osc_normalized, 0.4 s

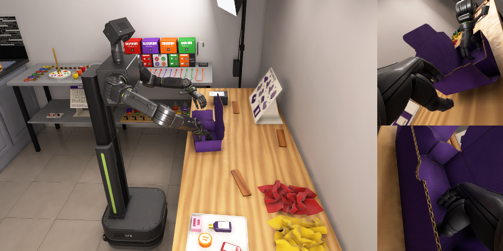R 528 -39 15, 7 -4 -100, 61 79 1, 42, tips 11 15 104, 17 68 105, 3 70 105, -10 71 102, -23 72 92. L 494 227 128, 30 -32 -90, -52 73 -44, 45, tips 13 -11 105, 18 -68 105, 3 -68 105, -11 -68 102, -23 -70 92. Base. Camera 567 -1558 1037, -7 86 -51, 100 7 -3

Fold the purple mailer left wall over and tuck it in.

[0.000, 0.000, 0.000, 0.000, 0.000, 0.000, -0.19, 0.000, 0.000, 0.000, 0.000, 0.000, 0.000, 0.000, 0.000, 0.000, 0.000, 0.000, 0.000, 0.000, 0.000, 0.000, 0.005, -0.008, -0.131, -0.040, -0.039, -0.008, -0.11, 0.000, 0.000, 0.000, 0.000, 0.000, 0.000, 0.000, 0.000, 0.000, 0.000, 0.000, 0.000, 0.000, 0.000, 0.000, 0.000, 0.000, 0.000]
